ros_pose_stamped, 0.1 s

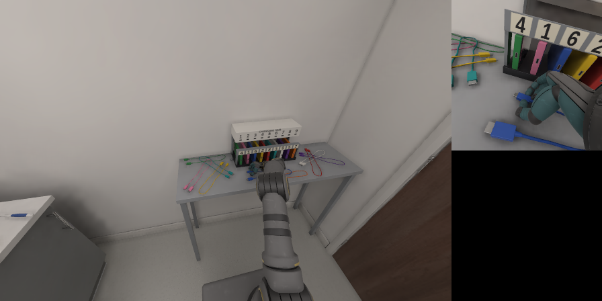R 640 -136 857, 9 52 -85, 98 -17 0, 4, tips 15 27 89, 15 50 91, 5 36 62. Base. Camera 25 140 1504, 79 -17 -59, -21 -98 0
pose: {position: {x: 0.6400, y: -0.1356, z: 0.8574}, orientation: {x: -0.736, y: -0.618, z: -0.212, w: 0.177}}
gripper: {position: 0.0039}
thumb: {thumb_x: 0.0151, thumb_y: 0.0266, thumb_z: 0.0895}
index: {index_x: 0.0153, index_y: 0.0500, index_z: 0.0906}
middle: {middle_x: 0.0050, middle_y: 0.0363, middle_z: 0.0618}
base: {forward: 0.0000, left: 0.0000, turn_left: 0.000}

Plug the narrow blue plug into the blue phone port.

pose: {position: {x: 0.6396, y: -0.1356, z: 0.8554}, orientation: {x: -0.736, y: -0.618, z: -0.211, w: 0.178}}
gripper: {position: 0.0003}
thumb: {thumb_x: 0.0160, thumb_y: 0.0350, thumb_z: 0.0858}
index: {index_x: 0.0172, index_y: 0.0420, index_z: 0.0866}
middle: {middle_x: 0.0050, middle_y: 0.0362, middle_z: 0.0595}
base: {forward: 0.0001, left: 0.0000, turn_left: 0.000}
